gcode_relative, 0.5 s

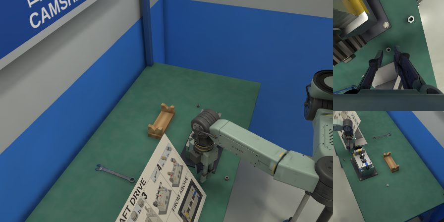R 569 258 56, 0 -1 -100, -87 49 0, 28. Base. Camera 418 909 945, 29 -68 -67, -93 -37 -3

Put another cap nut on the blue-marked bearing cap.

G91 G1 X0.0 Y-0.1 Z-18.1 A0.5 B-0.1 C0.5 S27.9
